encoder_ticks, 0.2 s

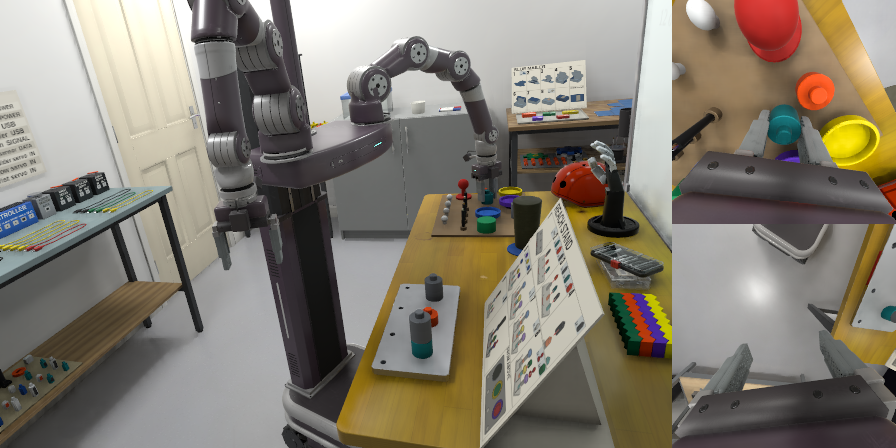R joints 66 25 18 128 -1 9 -14, 174 -443 982, 0 -1 -100, 78 62 0, 94. L joints 62 65 33 61 1 20 -94, 265 563 774, 1 0 -100, 52 85 1, 41. Torso joints 805. Base. Camera 850 -964 1364, -61 70 -37, 79 60 -13
2799,2328,2248,3508,2040,2150,1891,94,2748,2788,2424,2743,2056,2280,983,41,805,0,0,2048

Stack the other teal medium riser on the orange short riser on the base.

2799,2328,2248,3508,2040,2151,1891,94,2747,2787,2425,2745,2055,2280,984,31,805,0,0,2048
